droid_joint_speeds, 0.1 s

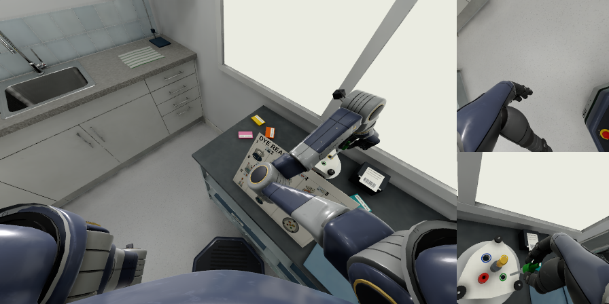R joints -23 53 57 98 -65 -87 21, 471 -418 1108, 1 1 -100, 22 -98 -1, 11, tips 15 31 124, 24 58 125, 6 58 125, -10 43 56, -22 42 51. L joints 96 17 0 23 -7 -35 -33, 29 468 594, -38 -44 -81, -38 -72 57, 96, tips 15 12 123, 21 -106 124, 4 -106 125, -13 -107 122, -28 -104 102. Torso joints 720. Base. Camera 105 4 1570, 57 2 -82, 4 -100 0

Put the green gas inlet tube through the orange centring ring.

[-0.07, -0.22, 0.09, -0.10, 0.17, 0.17, 0.07, 1.00, 0.000, 0.000, 0.000, 0.000, 0.000, 0.000, 0.000, 0.000, 0.000, 0.000, 0.000, 0.000, 0.000, 0.000, 0.000, 0.00, 0.01, 0.00, -0.02, 0.00, 0.01, 0.01, 0.00, 0.000, 0.000, 0.000, 0.000, 0.000, 0.000, 0.000, 0.000, 0.000, 0.000, 0.000, 0.000, 0.000, 0.000, 0.000, 0.000, 0.000, 0.000, 0.00]
